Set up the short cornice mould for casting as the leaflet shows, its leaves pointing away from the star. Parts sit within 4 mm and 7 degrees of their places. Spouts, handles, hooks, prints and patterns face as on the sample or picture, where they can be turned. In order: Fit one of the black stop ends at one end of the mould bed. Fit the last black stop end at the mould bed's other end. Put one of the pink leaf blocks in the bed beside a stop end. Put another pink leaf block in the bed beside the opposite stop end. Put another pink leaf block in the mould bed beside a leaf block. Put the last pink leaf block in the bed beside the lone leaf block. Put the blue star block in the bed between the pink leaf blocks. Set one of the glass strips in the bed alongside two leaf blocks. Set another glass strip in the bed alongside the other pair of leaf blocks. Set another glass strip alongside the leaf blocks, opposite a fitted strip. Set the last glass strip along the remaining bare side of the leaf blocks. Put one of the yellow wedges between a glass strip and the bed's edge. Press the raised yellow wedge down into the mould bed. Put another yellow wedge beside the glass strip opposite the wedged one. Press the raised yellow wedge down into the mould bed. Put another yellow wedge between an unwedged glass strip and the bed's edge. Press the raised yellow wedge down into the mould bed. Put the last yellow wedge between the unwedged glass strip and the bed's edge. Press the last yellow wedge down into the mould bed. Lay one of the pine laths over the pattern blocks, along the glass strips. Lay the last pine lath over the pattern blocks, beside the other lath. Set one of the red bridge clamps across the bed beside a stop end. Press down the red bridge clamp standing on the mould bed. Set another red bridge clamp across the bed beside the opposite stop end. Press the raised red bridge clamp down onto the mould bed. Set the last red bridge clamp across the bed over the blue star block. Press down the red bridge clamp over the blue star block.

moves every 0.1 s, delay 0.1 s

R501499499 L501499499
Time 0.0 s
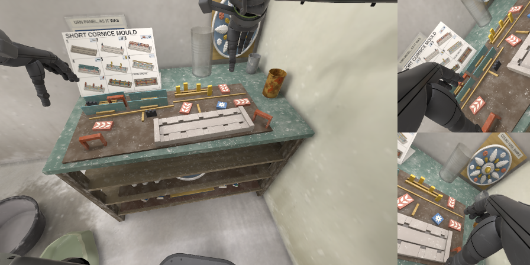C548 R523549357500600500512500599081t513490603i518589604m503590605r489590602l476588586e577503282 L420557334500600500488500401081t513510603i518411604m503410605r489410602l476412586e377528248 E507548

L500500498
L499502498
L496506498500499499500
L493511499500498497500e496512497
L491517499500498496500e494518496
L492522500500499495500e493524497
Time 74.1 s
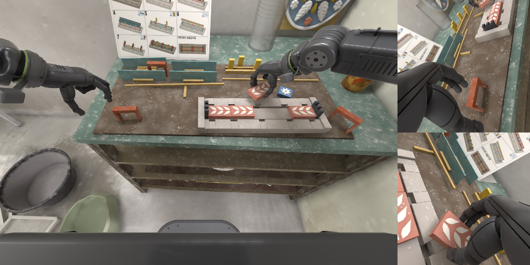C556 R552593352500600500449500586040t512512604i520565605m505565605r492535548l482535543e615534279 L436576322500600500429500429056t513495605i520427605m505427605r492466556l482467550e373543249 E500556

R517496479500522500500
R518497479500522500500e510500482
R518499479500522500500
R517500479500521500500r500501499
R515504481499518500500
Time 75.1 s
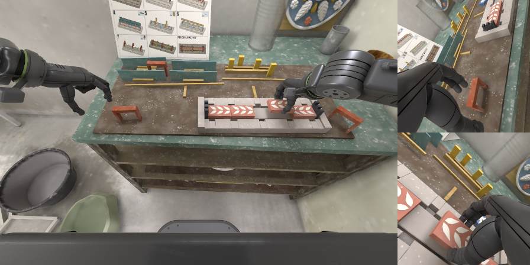C556 R565594337500600500500500600040t513512604i520565605m505565605r492535547l482535543e623537266 L436576322500600500429500429056t513495605i520427605m505427605r492466556l482467550e373543249 E500556

hold
R501502499499499499500
R501506499499498498500
R501511499e500506503
R501514499e500508503
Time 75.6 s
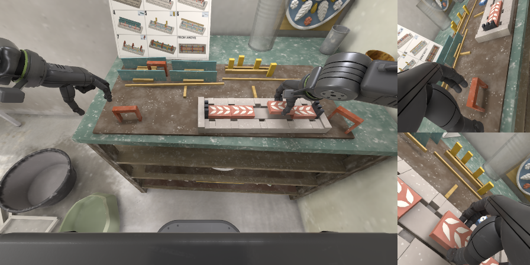C556 R565595337501600499500501600040t513512604i520565605m505565605r492535547l482535543e623537266 L436576322500600500429500429056t513495605i520427605m505427605r492466556l482467550e373543249 E500556

R502512499e500507502
R502507499500500500500e500504501
Re501504500
hold
R501500499
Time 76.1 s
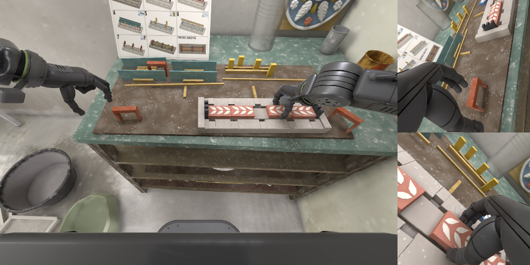C556 R566599337502600499499501600040t513512604i520565605m505565605r492535547l482535543e623540267 L436576322500600500429500429056t513495605i520427605m505427605r492466556l482467550e373543249 E500556

hold
hold
R500500499t501510499i500496500m500495499r500501500
Rt500503500i500499500m500498500r500501500
Rt500499500i500501500m500501500r500499500
Rt500499500i500501500m500501500r500499500
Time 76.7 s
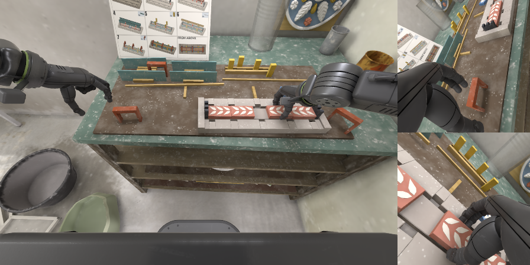C556 R566600337502600499499501600040t513512604i520565605m505565605r492536547l482535543e623541267 L436577322500600500429500429056t513495605i520427605m505427605r492466556l482467550e373543249 E500556

Rt500498500i500502500m500502500
R500499500t500498500i500503500m500502500
R501489501t500494500i500507500m500506500r500500501l500500501
R503480504500502500500t500494500i500509500m500507500r500498502l500499503
R509481516500509500500t500496500i500506500m500505500r500499505
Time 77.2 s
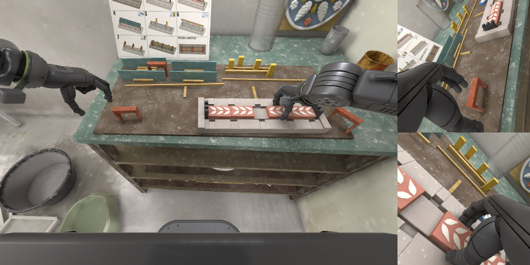C556 R566599337502600499499501600047t512509605i520568605m506568606r492535547l482535543e623540267 L436577322500600500429500429056t513495605i520427605m505427605r492466556l482467550e373543249 E500556

R517489529501516501500t500499500i500502500r500499503l501499505
R522497539501521501500i500499500r500500503e487492522
R524501542501523501500r500501503l500499503e484491525
R524504543501523500500r500500504
R523506542501523500500l500500501
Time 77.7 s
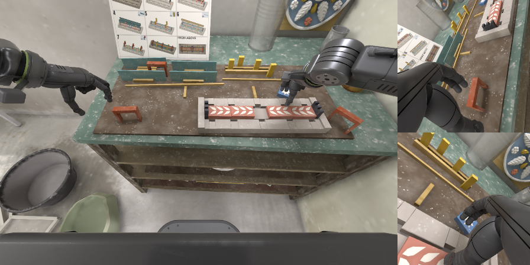C556 R573595349500600499522501598056t512505605i520573605m506573606r492534552l482533549e620537273 L436577322500600500429500429056t513495605i520427605m505427605r492466556l482467550e373543249 E500556

R520510535502519500500
R515513526502514500500
R509510514502508500500
R504505506501504500500
hold
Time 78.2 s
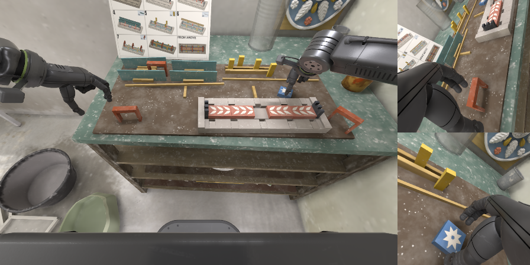C556 R581599363500600500546501589055t512505605i520573605m506573606r492534555l482533550e613537282 L436576322500600500429500429056t513495605i520427605m505427605r492466556l482467550e373543249 E500556

hold
hold
R500505499
R500511498500500499500
R500515498
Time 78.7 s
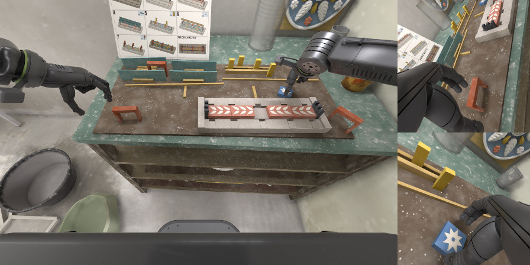C556 R581600364500600500547500588055t512505605i520573605m506573606r492534555l482533550e613537283 L436576322500600500429500429056t513495605i520427605m505427605r492466556l482467550e373543249 E500556

R500514499
R500509499
hold
hold
hold
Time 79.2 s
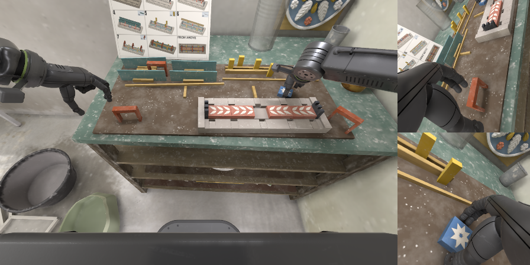C556 R581605364501600500547500588055t512505605i520573605m506573606r492534555l482533550e613539284 L436576322500600500429500429056t513495605i520427605m505427605r492466556l482467550e373543249 E500556

Rt500504500i500495500m500495500
hold
Rt500504500i500495500m500495500
Rt500504500i500495500m500494500
Rt500504500i500495500m500495500
Rt500504500i500495500m500494500
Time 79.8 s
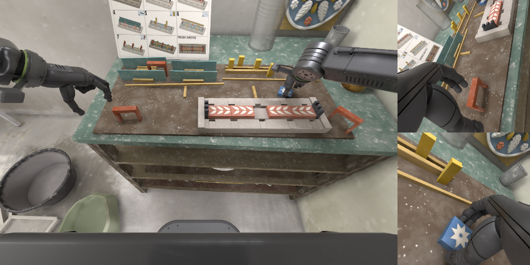C556 R581605364501600500547500588044t512510605i520566605m506566606r492534555l482533550e613539284 L436576322500600500429500429056t513495605i520427605m505427605r492466556l482467550e373543249 E500556

Rt500499500i500495500m500499500
Rt500504500i500499500m500498499
Rt501510499i500498500m500496499r500500498l500500499
Rt501515498i500497499m500494498l500500498
R501495499t501513498i499496499r500500497l501500498
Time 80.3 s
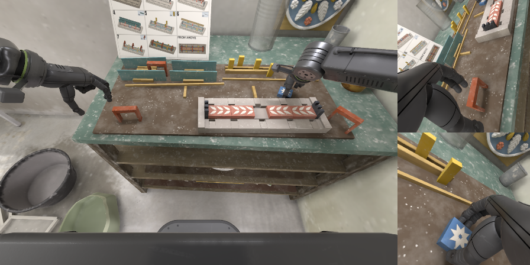C556 R581605364501600500547500588041t512511605i520564605m506564605r492534554l482533549e613539284 L436576322500600500429500429056t513495605i520427605m505427605r492466556l482467550e373543249 E500556

R501485499t501513498i499493499m499492498l501500498e500492498
R495476494500497500500r500500498l501500498e502489495
R484471485500493500500r500500498l500500498e505486490
R473474475500488500500
R465480467500484500500r500500498l500500498
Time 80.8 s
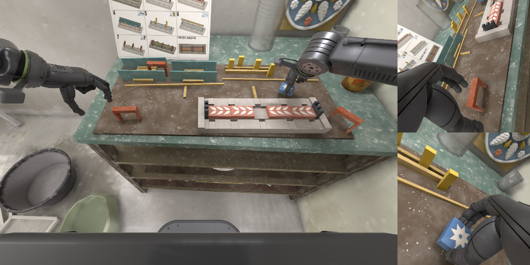C556 R578597361501600500543500590040t513512604i520564605m505563605r492534551l483533546e614536282 L436577322500600500429500429056t513495605i520427605m505427605r492466556l482467550e373543249 E500556

R460487463500481501500
R458491461500480501500t500513498r499500498l500500498
R458494461499480501500
R459496462499480500500e501496497
R465500467499483500500r500501499l500501499e499496500
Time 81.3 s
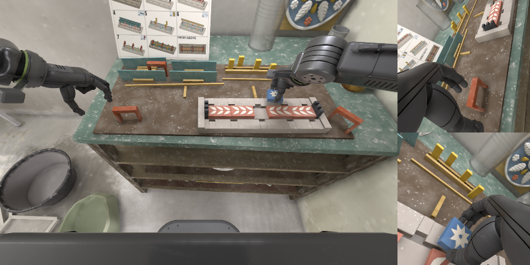C556 R560592345500600500516500599040t513511604i520564605m505563605r491533549l482533544e617535277 L436576322500600500429500429056t513495605i520427605m505427605r492466556l482467550e373543249 E500556

R474505475500487500500e499497501
R484507484500492501500e499501502
R492505491
hold
Rr500501499l500501500
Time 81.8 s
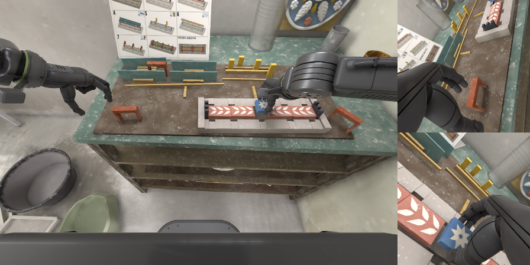C556 R551594337500600500501500600040t512511604i519564605m505563605r492534548l482534543e616534277 L436577322500600500429500429056t513495605i520427605m505427605r492466556l482467550e373543249 E500556

R500500499
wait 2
R500502500500499500500
R499505500500498500500
R499505500
R500504499
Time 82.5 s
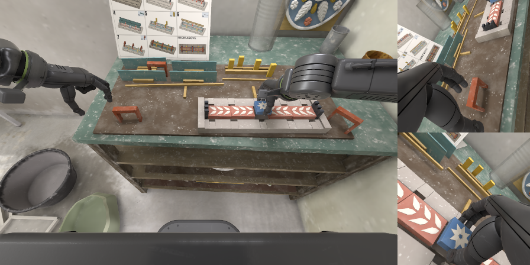C556 R551595337500600500499500600040t512511604i519564605m505563605r492535547l482535543e616535277 L436577322500600500429500429056t513495605i520427605m505427605r492466556l482467550e373543249 E500556

hold
hold
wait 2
R500501500501501500500
R500504499
R500507499
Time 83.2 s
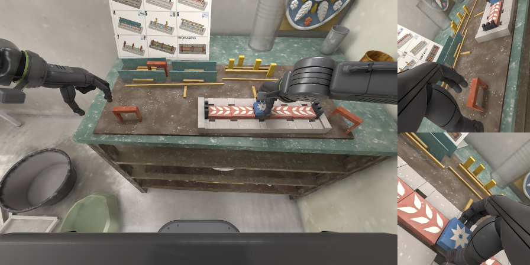C556 R551596337500600501500499600040t512511604i519564605m505563605r492535547l482535543e616535277 L436577322500600500429500429056t513495605i520427605m505427605r492466556l482467550e373543249 E500556

R500509499t499513498r500501500
R500509499
hold
hold
hold
